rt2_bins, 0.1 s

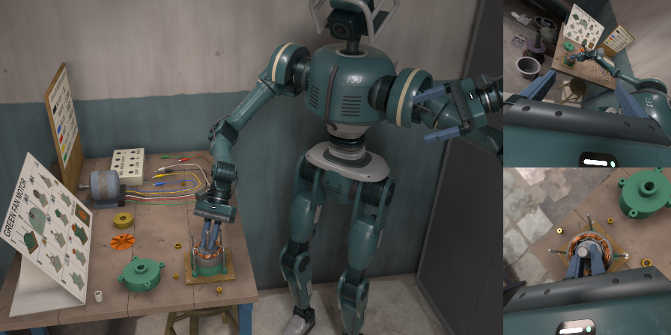R 610 -106 85, 56 15 -81, 26 -96 0, 13. L 345 343 506, 39 -81 -43, -72 -56 40, 110. Base. Camera 1396 634 973, -69 -51 -51, -60 80 0

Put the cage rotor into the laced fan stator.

0 127 128 124 128 128 128 241 128 128 128 128 128 128 0 128 128 128
